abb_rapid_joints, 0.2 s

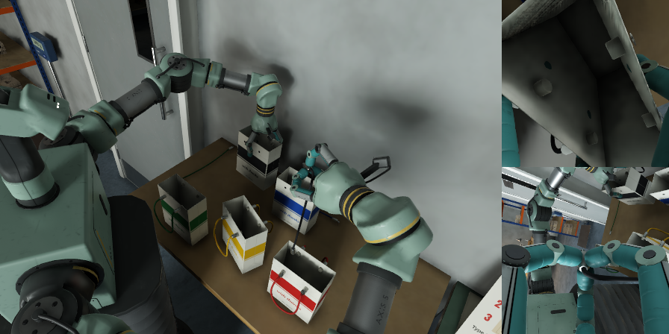R joints 98 46 -68 87 -59 77 -62, 519 -89 1371, 0 94 -35, -9 -34 -93, 6, tips 0 -12 133, 8 4 132, -11 6 132. L joints 107 36 -121 64 -96 93 -163, 614 333 1069, 0 0 -100, -92 -39 0, 80, tips 0 55 146, 39 -24 146, -36 -23 146. Torso joints 454. Base. Camera 224 -480 1801, 29 67 -68, 94 -35 6
T_ROB_R: MoveAbsJ [97.7,45.7,-68.5,87.2,-58.9,76.8,-61.7], vmax, fine, tool0;
T_ROB_R: g_MoveTo 6.3;
T_ROB_R: Set_thumb [0.0,-12.2,132.8];
T_ROB_R: Set_index [8.0,3.7,132.0];
T_ROB_R: Set_middle [-10.7,6.4,132.2];
T_ROB_L: MoveAbsJ [106.9,35.7,-121.0,63.7,-96.0,93.0,-163.0], vmax, fine, tool0;
T_ROB_L: g_MoveTo 79.9;
T_ROB_L: Set_thumb [0.0,55.0,146.2];
T_ROB_L: Set_index [39.1,-24.4,146.5];
T_ROB_L: Set_middle [-36.1,-22.9,146.0];
Set_torso [454.3];
Set_base [0.0,0.0,0.0];

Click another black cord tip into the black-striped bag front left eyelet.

T_ROB_R: MoveAbsJ [97.7,45.7,-68.5,87.1,-58.9,76.8,-61.7], vmax, fine, tool0;
T_ROB_R: g_MoveTo 8.3;
T_ROB_R: Set_thumb [0.0,5.8,118.6];
T_ROB_R: Set_index [-14.0,-8.0,110.4];
T_ROB_R: Set_middle [12.5,-7.5,110.1];
T_ROB_L: MoveAbsJ [114.2,33.7,-122.7,60.0,-95.3,102.2,-169.5], vmax, fine, tool0;
T_ROB_L: g_MoveTo 64.2;
T_ROB_L: Set_thumb [0.0,43.0,145.4];
T_ROB_L: Set_index [35.4,-17.4,145.6];
T_ROB_L: Set_middle [-32.2,-14.1,145.0];
Set_base [0.1,-0.2,0.0];
